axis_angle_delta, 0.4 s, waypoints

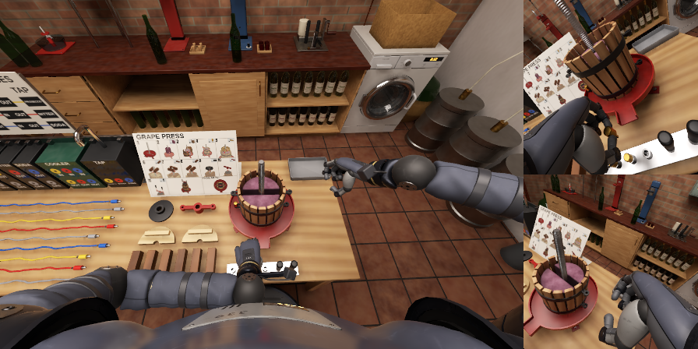R 437 -198 323, -10 37 -92, 96 26 0, 14, tips 17 27 106, 17 67 107, 6 44 74, -10 40 66, -21 39 60. L 281 16 126, 6 -8 -99, -98 -18 -4, 4, tips 18 -33 106, 19 -59 108, 6 -45 64, -10 -42 58, -22 -41 52. Base. Head 0 55. Camera 122 -1 831, 57 0 -82, 0 -100 0

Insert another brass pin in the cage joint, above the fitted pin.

right position: 0.0 0.0 0.0; rotation: -0.96 0.01 -0.29 0.1; gripper: 1.3; thumb: 0.0 0.0 0.0; index: 0.0 0.0 0.0; middle: 0.0 0.0 0.0; ring: 0.0 0.0 0.0; little: 0.0 0.0 0.0
left position: 9.8 8.0 7.4; rotation: 0.07 0.01 -1.00 7.3; gripper: 0.0; thumb: 0.0 -0.3 -0.2; index: 0.1 0.5 -0.2; middle: 0.0 0.0 0.1; ring: 0.0 0.0 0.1; little: 0.0 0.0 0.0
base: 0.0 0.0 0.0
